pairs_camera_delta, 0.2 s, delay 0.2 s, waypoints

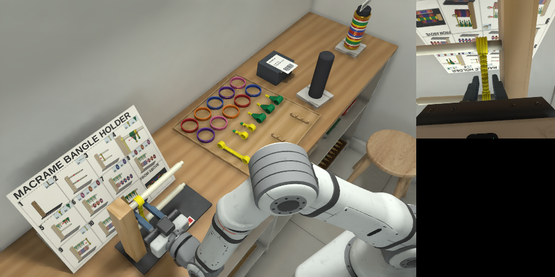R -175 189 924, -75 -50 42, -66 57 -49, 27. Base. Camera 1015, 0 -65 -76

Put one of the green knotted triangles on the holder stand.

position x=+8 y=+4 z=-2 rotation rx=-0.6 ry=-0.1 rz=-0.2 grip=-7 | base forward=+0 left=+0 turn_left=+0.0
